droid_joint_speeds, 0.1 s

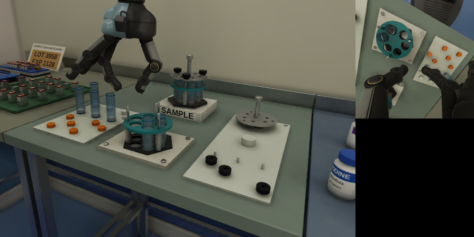R joints 22 70 -8 117 117 11 120, 468 -221 129, -1 5 -100, -13 99 5, 32, tips 0 -29 175, 30 125 157, 0 27 178, -30 124 157. Torso joints 955. Camera -119 -462 295, 91 18 -37, 21 -98 4

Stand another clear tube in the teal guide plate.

[-0.29, -0.02, 0.12, -0.06, -0.15, -0.15, -0.17, 0.79, 0.000, 0.000, 0.000, 0.000, 0.000, 0.000, 0.000, 0.000, 0.000, 0.000, 0.000, 0.000, 0.000]
